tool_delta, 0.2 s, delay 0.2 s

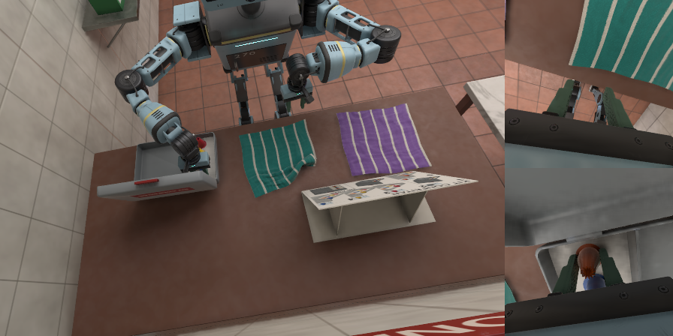R -319 980 448, 2 99 -14, -99 0 -12, 33. L 73 906 701, -1 100 0, -97 -1 -24, 47. Base. Camera 1816, -10 90 43, 99 11 0

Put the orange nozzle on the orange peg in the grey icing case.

R500500500500500500515 L500500500
